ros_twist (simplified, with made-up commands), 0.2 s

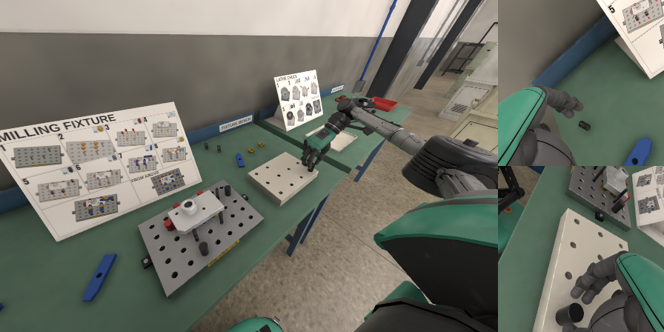R 453 -504 72, 0 -1 -100, 0 100 -1, 29, tips 15 25 124, 23 68 126, 6 70 125, -10 40 66, -22 39 60. L 384 425 172, 1 -1 -100, -99 -17 0, 95, tips 15 8 124, 23 -102 125, 6 -102 126, -10 -40 66, -22 -40 59. Base. Head -26 35. Camera 120 -39 476, 67 -36 -65, -44 -90 4

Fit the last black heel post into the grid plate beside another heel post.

right_twist: {linear: {x: 0.000, y: -0.001, z: -0.024}, angular: {x: 0.00, y: 0.00, z: 0.00}}
right_gripper: {position: 0.027}
right_thumb: {thumb_x: 0.000, thumb_y: 0.015, thumb_z: -0.005}
right_index: {index_x: 0.000, index_y: -0.011, index_z: -0.003}
right_middle: {middle_x: 0.000, middle_y: 0.000, middle_z: 0.000}
right_ring: {ring_x: 0.000, ring_y: 0.000, ring_z: 0.000}
right_little: {little_x: 0.000, little_y: 0.000, little_z: 0.000}
left_twist: {linear: {x: 0.000, y: 0.000, z: 0.000}, angular: {x: 0.00, y: 0.00, z: 0.00}}
left_gripper: {position: 0.095}
left_thumb: {thumb_x: 0.000, thumb_y: 0.000, thumb_z: 0.000}
left_index: {index_x: 0.000, index_y: 0.000, index_z: 0.000}
left_middle: {middle_x: 0.000, middle_y: 0.000, middle_z: 0.000}
left_ring: {ring_x: 0.000, ring_y: 0.000, ring_z: 0.000}
left_little: {little_x: 0.000, little_y: 0.000, little_z: 0.000}
cmd_vel: {linear: {x: 0.000, y: 0.000}, angular: {z: 0.00}}
head: {pan: 0.00, tilt: 0.00}
